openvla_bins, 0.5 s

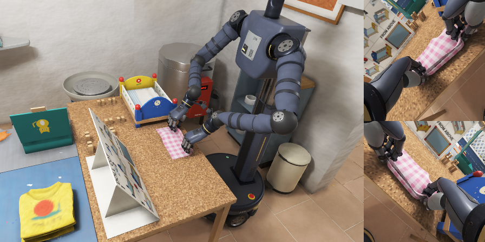R -27 43 1384, -12 81 57, -77 29 -57, 0, tips 16 47 123, 21 62 125, 4 59 124, -13 56 122, -27 59 109. L 41 136 1267, -12 81 58, 98 1 20, 0, tips 16 -49 124, 21 -65 125, 4 -61 125, -13 -58 122, -27 -61 109. Base. Camera 859, 11 -81 -58

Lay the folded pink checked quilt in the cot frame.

124 123 122 129 128 128 1 128 128 128 128 128 128 128 128 128 128 128 128 128 128 128 124 122 121 128 128 128 0 128 127 127 127 129 127 129 129 128 128 128 128 128 129 128 128 128 128
